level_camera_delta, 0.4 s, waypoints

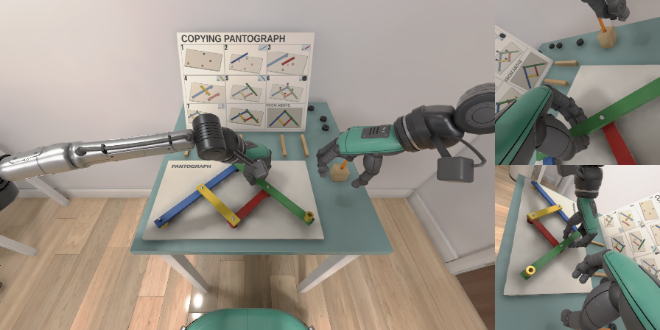R 197 340 254, 1 100 1, -87 0 50, 50, tips 15 14 125, 23 79 125, 6 79 125, -10 41 66, -21 39 60. L 26 428 316, 5 100 -4, -69 0 -72, 15, tips 15 -29 125, 24 -59 126, 6 -59 125, -10 -40 62, -19 -37 59. Base. Head 0 40. Camera 472, 0 77 64, 100 0 0

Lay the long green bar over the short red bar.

R500500500500500500501t500500500i500500500r500500499l501500500 L499503500500500500485t504476492i498512496m500510495r500500499l501500500 B500500500
